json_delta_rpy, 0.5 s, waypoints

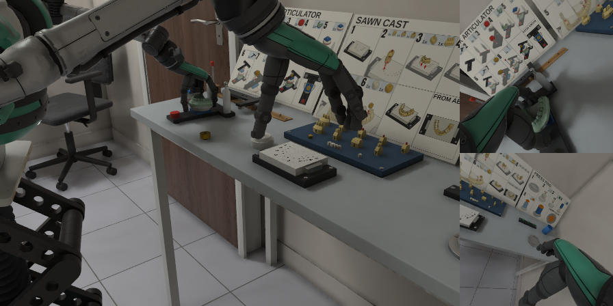R 496 -385 227, 1 0 -100, 100 0 1, 96, tips 15 -12 123, 21 106 124, 4 106 125, -13 107 122, -28 104 102. L 495 367 35, 1 -1 -100, -96 -27 0, 70, tips 15 -4 124, 24 -89 125, 7 -89 125, -10 -41 63, -22 -40 56. Base. Camera 276 -902 428, 21 89 -39, 97 -25 -5

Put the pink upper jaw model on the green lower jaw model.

{"right": {"position": {"x": 0.1, "y": 0.0, "z": 0.0}, "thumb": {"thumb_x": -0.1, "thumb_y": 0.0, "thumb_z": 0.0}}, "left": {"position": {"x": 0.2, "y": 0.0, "z": 16.7}, "thumb": {"thumb_x": 0.1, "thumb_y": 0.5, "thumb_z": 0.0}, "index": {"index_x": 0.0, "index_y": -0.2, "index_z": 0.0}, "middle": {"middle_x": 0.0, "middle_y": -0.2, "middle_z": 0.0}, "ring": {"ring_x": 0.0, "ring_y": 0.2, "ring_z": 2.7}, "little": {"little_x": 0.2, "little_y": 0.5, "little_z": 3.2}}, "base": {"forward": -0.1, "left": -0.1, "turn_left": 0.0}}
